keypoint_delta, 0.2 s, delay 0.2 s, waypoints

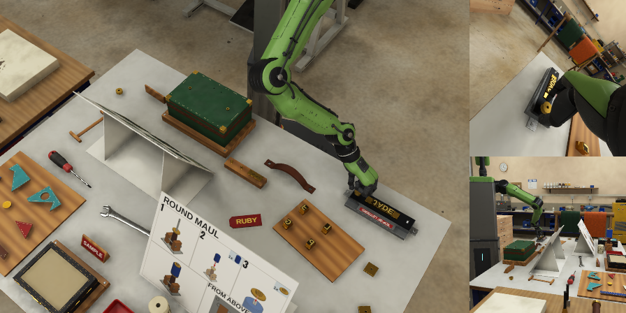R 377 1282 788, -5 99 -13, 80 -4 -59, 20, tips 15 23 125, 15 71 126, 6 43 74, -10 40 66. Base. Camera 2150, -1 81 58, 100 1 0

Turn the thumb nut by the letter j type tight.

R489507529524485419518487471t500508500i500492500m500500500r500500500 B500500500
